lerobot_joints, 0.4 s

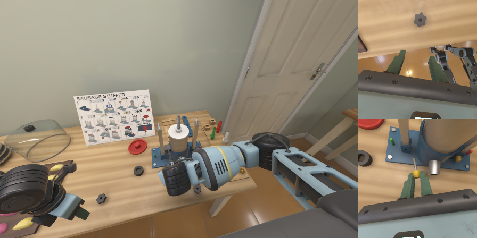R joints 88 22 -95 118 26 -95 76, 455 -49 851, 61 -3 -79, 27 -93 24, 14. L joints 126 65 -125 133 79 -70 45, 347 290 875, -1 0 -100, -39 -92 0, 54. Torso joints 440. Base. Head -12 40. Camera 178 -18 1362, 75 -16 -64, -21 -98 0
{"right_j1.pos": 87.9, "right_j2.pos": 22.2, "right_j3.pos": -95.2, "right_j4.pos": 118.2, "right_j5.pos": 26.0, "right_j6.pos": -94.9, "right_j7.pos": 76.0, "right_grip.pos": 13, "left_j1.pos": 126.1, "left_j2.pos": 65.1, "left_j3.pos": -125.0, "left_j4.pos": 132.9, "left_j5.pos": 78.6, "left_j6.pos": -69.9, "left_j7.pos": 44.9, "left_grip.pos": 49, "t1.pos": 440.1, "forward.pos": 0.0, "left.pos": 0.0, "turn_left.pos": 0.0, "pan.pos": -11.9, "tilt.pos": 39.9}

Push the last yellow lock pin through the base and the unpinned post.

{"right_j1.pos": 78.6, "right_j2.pos": 16.7, "right_j3.pos": -95.4, "right_j4.pos": 106.6, "right_j5.pos": 9.4, "right_j6.pos": -89.0, "right_j7.pos": 94.1, "right_grip.pos": 0, "left_j1.pos": 126.1, "left_j2.pos": 65.1, "left_j3.pos": -125.0, "left_j4.pos": 132.9, "left_j5.pos": 78.6, "left_j6.pos": -69.9, "left_j7.pos": 44.9, "left_grip.pos": 49, "t1.pos": 439.9, "forward.pos": 0.1, "left.pos": 0.0, "turn_left.pos": 0.0, "pan.pos": -12.0, "tilt.pos": 39.9}
